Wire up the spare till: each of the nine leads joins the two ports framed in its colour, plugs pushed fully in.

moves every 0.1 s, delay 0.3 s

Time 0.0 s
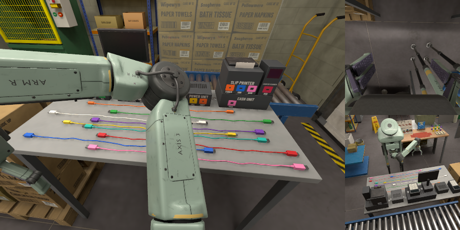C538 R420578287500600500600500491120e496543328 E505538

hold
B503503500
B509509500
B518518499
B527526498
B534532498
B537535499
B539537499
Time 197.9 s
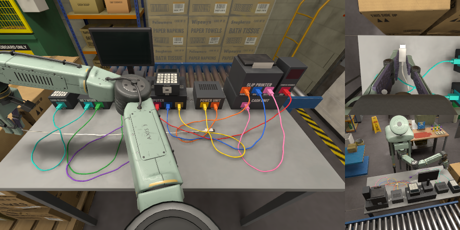C545 R365596330466594500500500600016e473565332 E500545

R483461453500500506500e483481487
R482460453500500506500e481479484
R482459452499501506500e480477481
R482459452500501506500e479479479
R483462455500501506500e475489480
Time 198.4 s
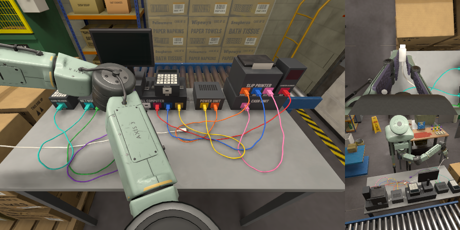C545 R356575304456590501501499600016e464554326 E500545

R485465459500501506500e476491480
R493474471500502504500e486491485
R502480484500504503500e493495492
R516489502500507501500e503503504
R528497516500511499500
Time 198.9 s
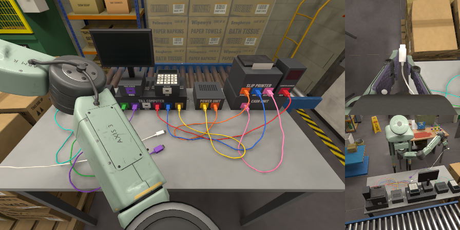C545 R347555280448585502503500600016e452545315 E500545

R541500527499515497500
R550500533499517496500
R555500536499519495500e540495519
R555501537498519495500e545489515
R555501537498520495500e547489513
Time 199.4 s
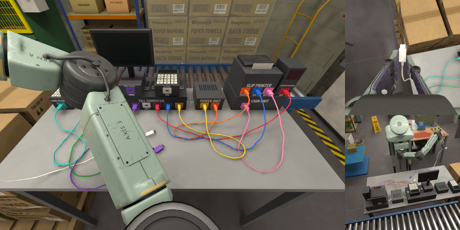C545 R361551286449585512523500597016e457544318 E500545

R556501537498520495500e545494511
R555501536497519495500e543498510
R556500536497520496500
R555500536497520496500
R556501536497520496500e552492498
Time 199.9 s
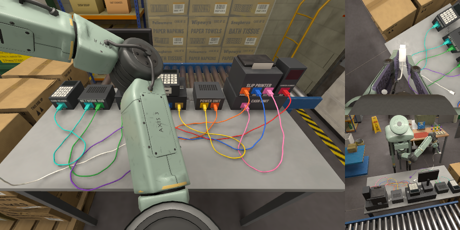C545 R391551305462589525556500583016e481541327 E500545

R555502536497519496500e554489494
R555502535497519497500e550496494
R555508535496519497500e548502494
R552515535496519497500e550500488
R549524532496518498500e549501486
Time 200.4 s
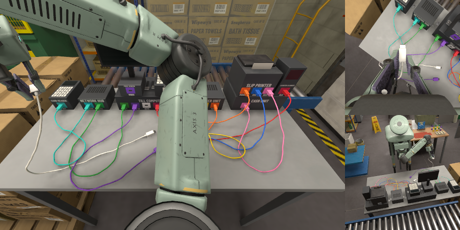C545 R421551325478592532582500557016e507539328 E500545

R547532530497517498500e545512490
R542541527497515499500e538523495
R535547523497512499500e536518491
R531553520498511499500e535513487
R528553517499510500500e529518490
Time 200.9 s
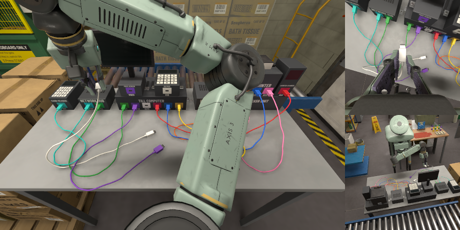C545 R448564343491595530596500527016e533542323 E500545

R526555517498509500500e523527495
R524554517498508500500e520528496
R519548519499507500500e514526498
R513537520499505500500e508520500
R508529522e502515502
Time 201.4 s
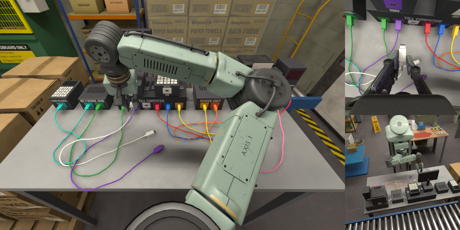C545 R464593353498596527600500507016e550554319 E500545

R504523522500501500500
R502517520
R500512516
R500507509
hold
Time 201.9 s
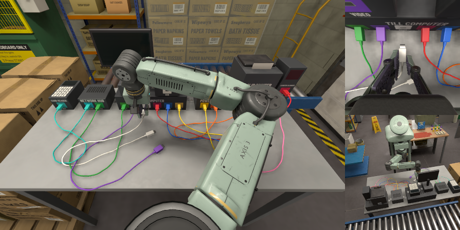C545 R469611364499597525600500501016e554564319 E500545

hold
hold
R500498504
R500497507
R500498509
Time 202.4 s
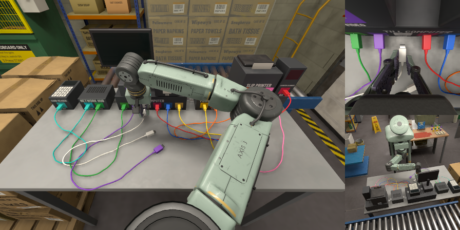C545 R469613368499597526600500501016e554567320 E500545

R500500508
R500500508
R500500507
R500500507
R500500508501500500500
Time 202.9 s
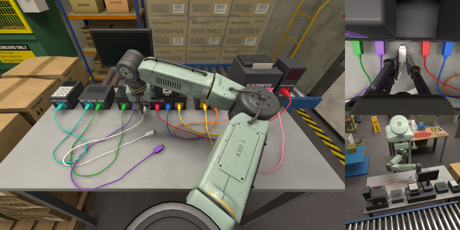C545 R469613372499597526600500501016e552567321 E500545

R500500510502500500500e497495501
R500500514503500500500e498497501
R500500515504501500500e499501501
R500500514e498499501
R500500512e500500500
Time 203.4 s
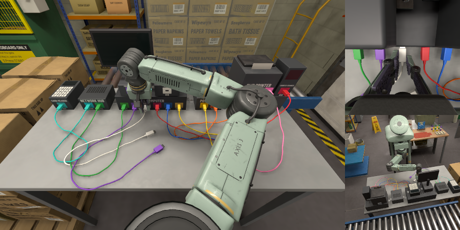C545 R469613375500597525600500501016e551567322 E500545

R500500509e502501499
R500500504503500501500e503500498
R500500500501500501500
R500499499
hold
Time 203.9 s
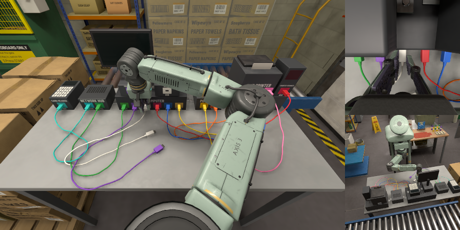C545 R469613376500597526600500501016e550567323 E500545

hold
R500499499500500500510
hold
hold
R500500500
hold
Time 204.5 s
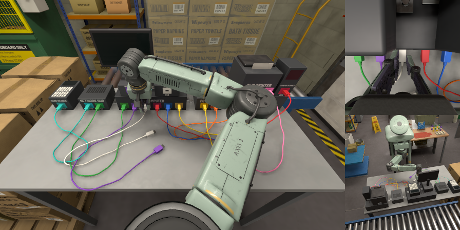C545 R469613375499597526600500501016e551566322 E500545

hold
R500496498
R500488494
R500483485
R500481475500501500500
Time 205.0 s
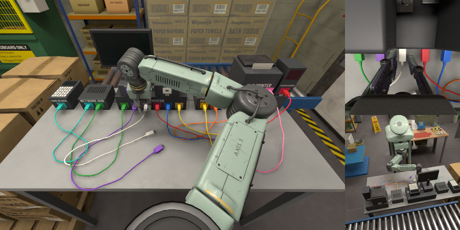C545 R469613375499597526600500501026e551566322 E500545

R502486472500507500516e506488493
R504492475500515500500e503486494
R504497478500521500500
R504499482499525500500
R505500483499527500500
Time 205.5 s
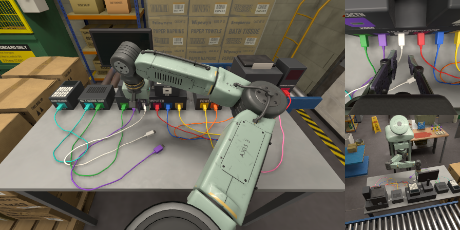C545 R470605364501596527600501493028e553562320 E500545

R506500482499527500500e495489500
R506500482499526500500e496488499
R505500483500527500500e496489499
R505501483500527500500e496491499
R505500483499527500500e497491499
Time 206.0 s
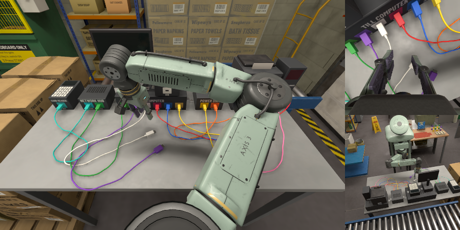C545 R473604354513597523585501448042e552556319 E500545

R505500485499523500500
R503500490500517500500
R502500494500510500500
hold
hold
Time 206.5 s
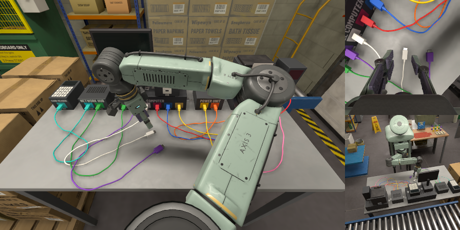C545 R476604345522597514553500415042e550551318 E500545

R500500500
hold
R499505499500500500485
R498514498
R497521498500499500500
R497522498
R497520498
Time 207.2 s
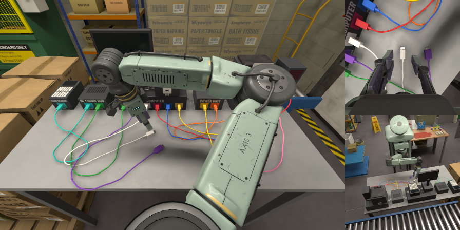C545 R476604344523597513548500412042e550551318 E500545

R498517499
R499514500
R500512500e502502500
R500509500500499500473
R500504500
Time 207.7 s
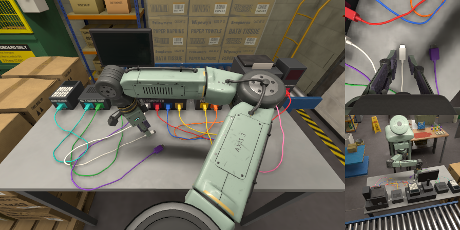C545 R474616343523597513548500412027e550556320 E500545

hold
hold
hold
hold
hold
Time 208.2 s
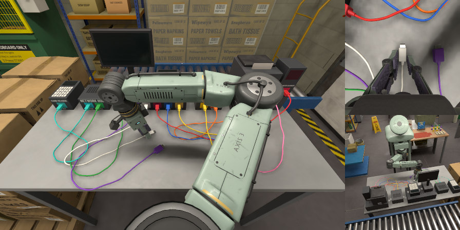C545 R474620343523597513549500413017e550557321 E500545

hold
R501494500
R501484501500499500500
R504475503500494500500
R510471506500486500500
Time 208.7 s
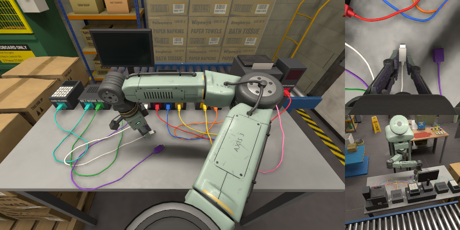C545 R474620343522597513549500413016e550557321 E500545

R515472509500479500500
R517473511500475500500
R518475512500473499500e520498482
R519475513500472499500e520486475
R519474512500472500500e520489475
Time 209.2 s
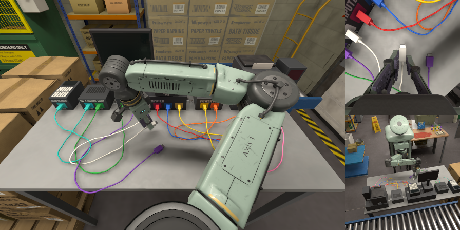C545 R478607346519597517565501424016e555554316 E500545

R519474512500472500500e519501481
R518478514500473500500e515510488
R517482517500474499500e512511491
R515489522500478499500
R509503526500486499500
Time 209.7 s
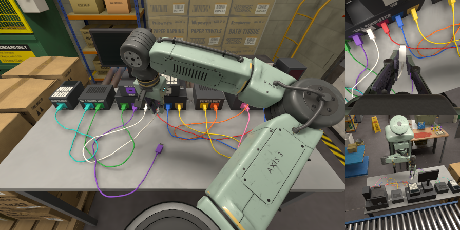C545 R488593352508597524594501467016e566552305 E500545

R504511527501492500500
R501513521501497500500
R500509513
R500504506
hold
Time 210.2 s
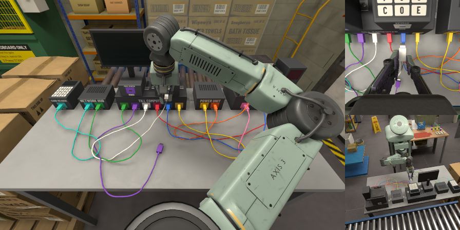C545 R495590364500597525600500500016e568559304 E500545

hold
hold
R500499503
R500498507
R500499508
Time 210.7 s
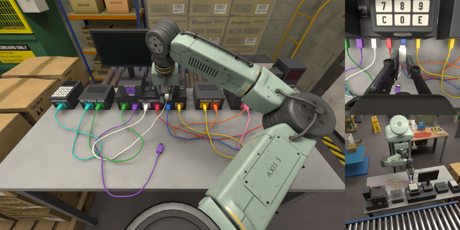C545 R495592368500597526600500500016e568560306 E500545

R500500508
R500500508
R500500507e497497502
R500500507e498497501
R500500508
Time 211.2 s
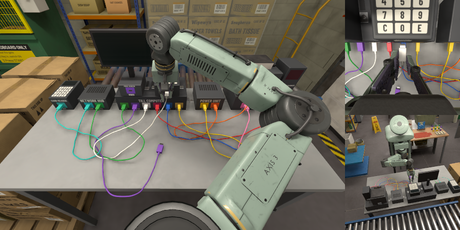C545 R495592371500597526600500500016e566560307 E500545

R500500511502499500500
R500500514503500500500
R500500514504500500500
R500500514
R500500513
